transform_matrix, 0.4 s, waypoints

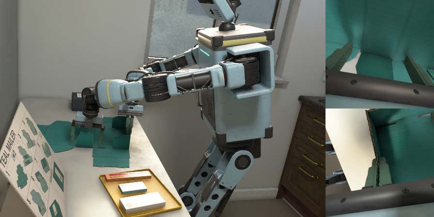R 414 3 55, -1 37 -93, 100 5 1, 2. L 596 83 28, 7 -1 -100, -100 -4 -7, 106. Base. Camera 479 1392 636, -14 -94 -31, -99 10 13
right matrix: -0.053 0.998 -0.015 0.414 0.928 0.055 0.369 0.003 0.369 0.006 -0.929 0.055; gripper: 0.002
left matrix: 0.039 -0.997 0.069 0.596 -0.999 -0.040 -0.006 0.083 0.009 -0.069 -0.998 0.028; gripper: 0.106
base: 0.000 0.000 0.000

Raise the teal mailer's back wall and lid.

right matrix: -0.051 0.998 -0.022 0.413 0.930 0.055 0.363 0.003 0.363 -0.002 -0.932 0.051; gripper: 0.000
left matrix: 0.039 -0.997 0.068 0.594 -0.999 -0.039 -0.006 0.097 0.008 -0.068 -0.998 0.027
